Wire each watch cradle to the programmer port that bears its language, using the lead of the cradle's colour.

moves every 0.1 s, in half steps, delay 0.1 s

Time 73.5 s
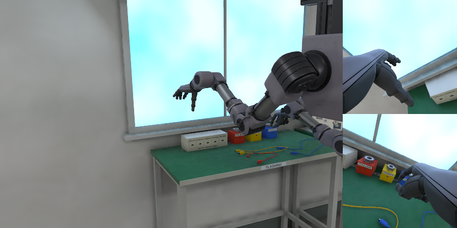C512 R643611656476594524491474596000t525557616i524588626m505535572r489533567l474532563e681602549 L520568637481591536542540419096t515512623i526395624m505394625r484394622l460398603e578572541

R500540500e500542500 L500540500e500542500
R500534500e498542502 L500534500e500540502
R500528500e498540504 L500528500e498536504
R500518500e498526504 L500518500e498524502
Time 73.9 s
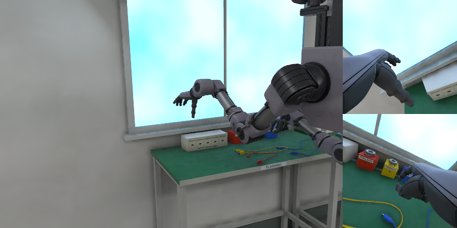C512 R643619656476594524491474596000t525557616i524588626m505535572r489533567l474532563e681611550 L520576637481591536542540419096t515512623i526395624m505394625r484394622l460398603e578581542

Re500512502 L500510500
hold
R500502500
hold
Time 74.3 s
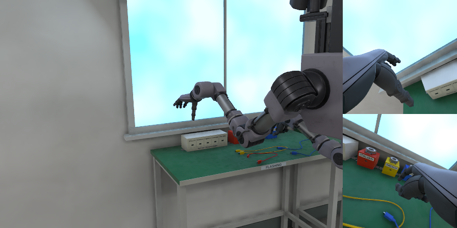C512 R643621656476594524491473596000t525557616i524588626m505535572r489533567l474532563e681614550 L520578637481591536542541419096t515512623i526395624m505394625r484394622l460398603e578584542

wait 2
R506502492500504502500
R513504481500506506500
R526512465501512512500
R538520454501518516500
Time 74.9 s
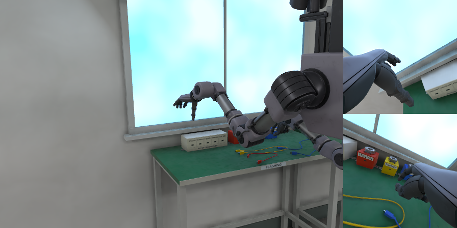C512 R644622654475594524493473596000t525557616i524588626m505535572r489533567l474532563e682615548 L520578637481591536542540419096t515512623i526395624m505394625r484394622l460398603e578584542

R543530446503522520500
R541534448503520518500
R532532458501516514500
R521522475501510510500
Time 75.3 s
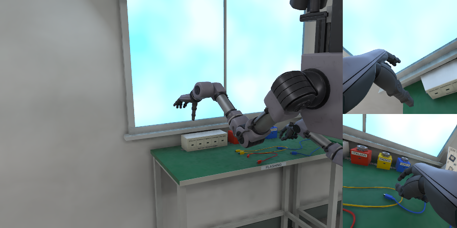C512 R652627644467590530510472595000t525557616i524588626m505535572r489533567l474532563e690618534 L520578637481591536542540419096t515512623i526395624m505394625r484394622l460398603e578584542

R507510490
R502504498
hold
hold
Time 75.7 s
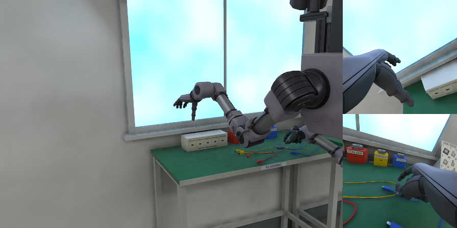C512 R655630641464588532515472595000t525557616i524588626m505535572r489533567l474532563e693618529 L520578637481591536542540419096t515512623i526395624m505394625r484394622l460398603e578584542

R492506498504500502500
R484512499506500502500
R472520496510500503500
R466526496512500505500
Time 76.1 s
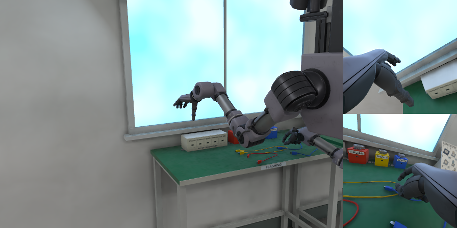C512 R652631641463587534516470594000t525557616i524588626m505535572r489533567l474532563e692618527 L521579637481591536542540419096t515512623i526395624m505394625r484394622l460398603e578584542

R472528496
R482528499504500502500
R492520502
R496514504502498502500
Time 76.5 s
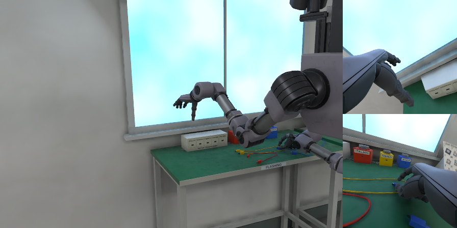C512 R647636641462584539516465592000t525557616i524588626m505535572r489533567l474532563e686618523 L520579637481591536542540419096t515512623i526395624m505394625r484394622l460398603e578584542

R498508506
R500504504500500500500
R500502502
Rt499497502
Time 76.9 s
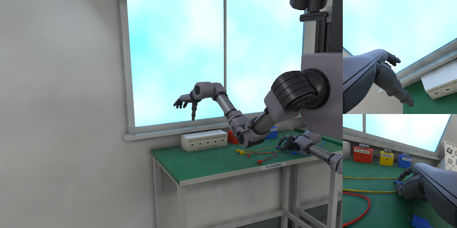C512 R647638642461583539516464592000t525558616i524588626m505535572r489533567l474532563e687618524 L520578637481591536542540419096t515512623i526395624m505394625r484394622l460398603e578584542

Rt499496503
Rt498495503
Rt498496502
Rt497488506i499493500
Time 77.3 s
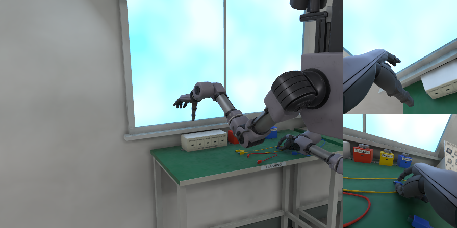C512 R647637642461583539516464592000t524557616i524588626m505535572r489533567l474532563e687618524 L520578637481591536542540419096t515512623i526395624m505394625r484394622l460398603e578584542

R500504500t496484507i499485500 L500500500
Rt496479508
Rt496473510i498483498
Rt496470510i499483497
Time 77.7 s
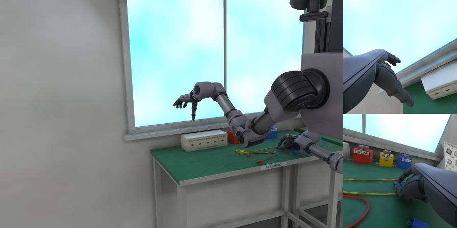C512 R647636643461583540516464592000t523554618i523575626m505535572r489533567l474532563e687618524 L520578638481591536542541419096t515512623i526395624m505394625r484394622l460398603e578584542

Rt498475508i499483496
Rt498477506i499484495
Rt498480505i499484495
Rt497486504i499484495
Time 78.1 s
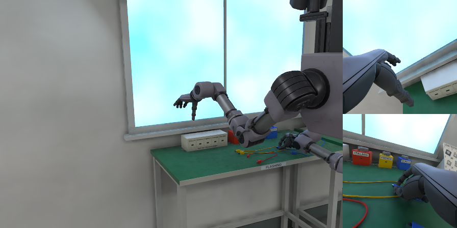C512 R647635643461582541516463591000t525547622i522566624m505535572r489533567l474532563e687618524 L521578638481591536542541419096t515512623i526395624m505394625r484394622l460398603e578584542

Rt496490503i499484494
Rt494490503
Rt492490503
Rt491490504
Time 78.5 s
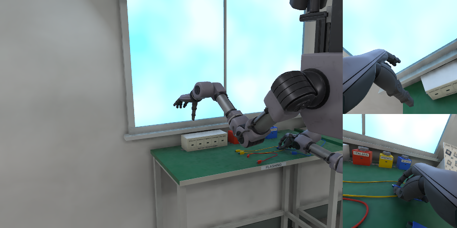C512 R647635643460582540516463591000t524547621i522565624m505535572r489533567l474532563e687618524 L520578638481591536542541419096t515512623i526395624m505394625r484394622l460398603e578584542

Rt491490504
R499520490t491490504
R500514492t492490504
R498510492496498498500t494490504i499484494
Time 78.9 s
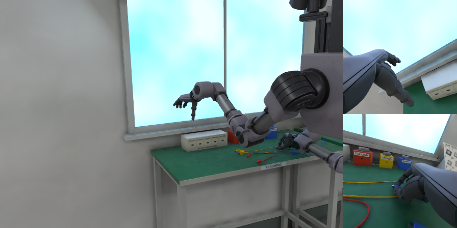C512 R646635643460582540516463591000t522547621i522565624m505535572r489533567l474532563e686618524 L520578638481591536542541419096t515512623i526395624m505394625r484394622l460398603e578584542

R490506497496490498500t496490504
R482506503496482498500t501492503
R476512505498478498500t506493503
R476518505498482500500t510495501
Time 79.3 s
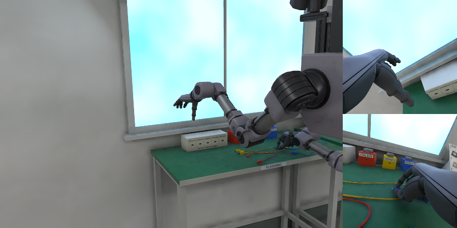C512 R644634644458583536509464593000t520542623i521558622m505535572r489533567l474532563e687618527 L521579637481591536542540419096t515512623i526395624m505394625r484394622l460398603e578584542

R482522503498490500500t508496501i499494498
R490526499t502497501
Rt492497501
R494522494496498498500t484492502i499492497
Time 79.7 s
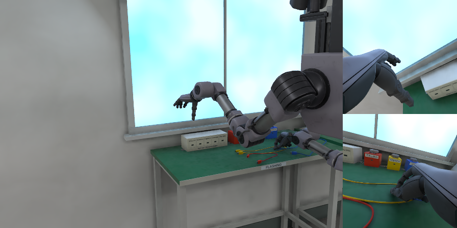C512 R642635645455582534503463593000t530540623i521556621m505535572r489533567l474532563e687618529 L521578637481591536542541419096t515512623i526395624m505394625r484394622l460398603e578584542

Rt484492502
Rt483492502
Rt483493501i499492496
Rt488511496i500500498
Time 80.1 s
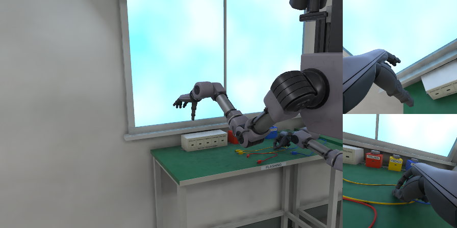C512 R640634645454582534502463593000t523540624i521555621m505535572r489533567l474532563e687618529 L520578637481591536542541419096t515512623i526395624m505394625r484394622l460398603e578584542

R506528496t491520492i501508500
Rt493517493i501510501
Rt500509496i501512502
Rt507506497i501512501
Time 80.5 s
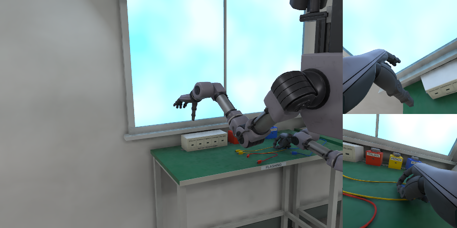C512 R641636644455583533502464593000t517556617i522566622m505537572r489533567l474532563e687618529 L520579637481591536542540419096t515512623i526395624m505394625r484394622l460398603e578584542

Rt512506496i501512501
Rt512506496i501512500
Rt507504497i501512500
Rt499503499i501510500
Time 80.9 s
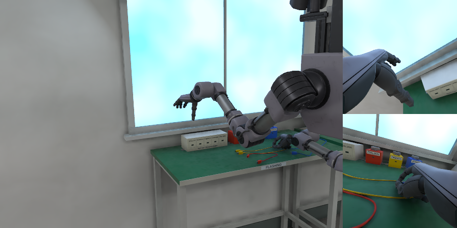C512 R641637644456583532502465593000t530563613i524581623m505536572r489533567l474532563e687618529 L520578637481591536542540419096t515512623i526395624m505394625r484394622l460398603e578584542

Rt496502499i500506501
Ri500501502
hold
Rt499500500i500499502
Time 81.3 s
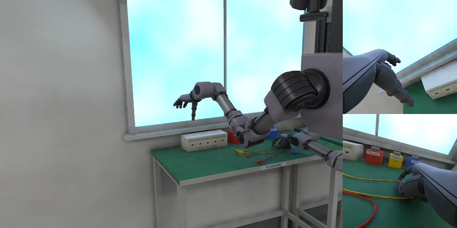C512 R641637644456583532502465593000t526565612i524588624m505536572r489533567l474532563e687618529 L520578637481591536542540419096t515512623i526395624m505394625r484394622l460398603e578584542

Ri500500501
R504500502508502498500
R508500502514502497500
R510502499516502495500
R510502499516502495500
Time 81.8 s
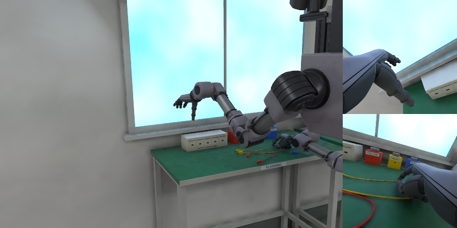C512 R642637645457582537502460592000t526565612i524588625m505536572r489533567l474532563e687618528 L520578637481591536542540419096t515512623i526395624m505394625r484394622l460398603e578584542

R508504500
R506506500504500500500
hold
hold
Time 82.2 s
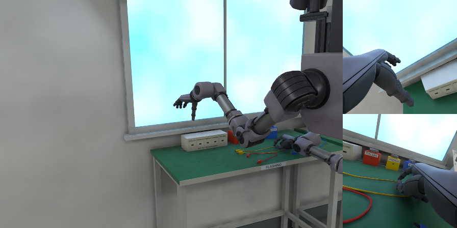C512 R643638645459580543502454589000t526565612i524588625m505536572r489533567l474532563e689618526 L520578637481591536542540419096t515512623i526395624m505394625r484394622l460398603e578584542

hold
R502488500
R506476500
R514468497496504500500
